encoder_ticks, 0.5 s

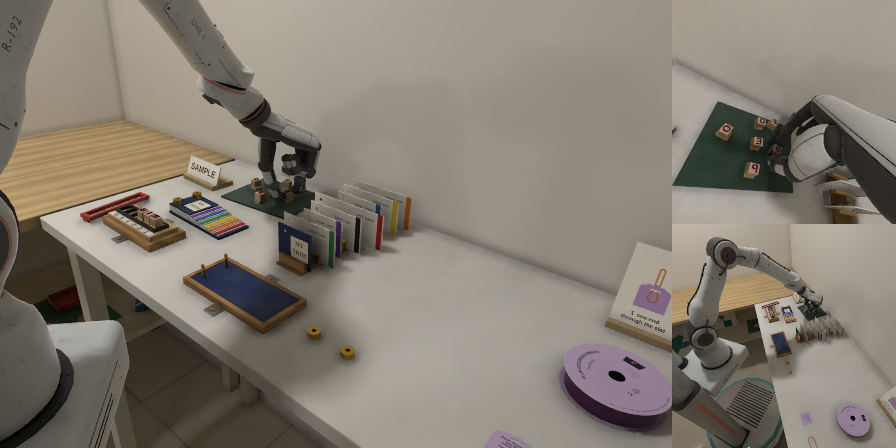R joints 25 32 99 -64 32 75, 653 -353 36, 2 -4 -100, 47 -88 4, 11, tips 29 42 177, 30 92 178, 8 57 91, -14 53 84, -30 53 77. Torso joints 523. Base. Camera -332 -272 444, 88 -17 -44, -17 -98 4
2332,2416,3169,1314,2407,2903,11,29,42,177,30,92,178,8,57,91,-14,53,84,-30,53,77,523,0,0,2048

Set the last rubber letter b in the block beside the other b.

2332,2415,3170,1311,2406,2907,3,29,49,177,31,88,178,8,57,91,-14,53,83,-29,53,77,523,0,0,2048
